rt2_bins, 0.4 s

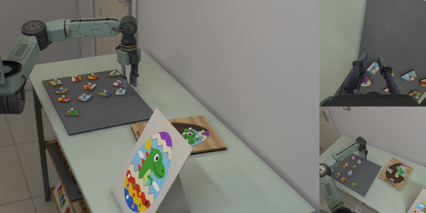R 738 212 905, 0 0 -100, -97 -23 0, 28. Base. Camera 126 -1505 1766, 35 81 -47, 92 -39 2

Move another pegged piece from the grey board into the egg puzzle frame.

0 116 166 119 128 127 111 195 128 128 128
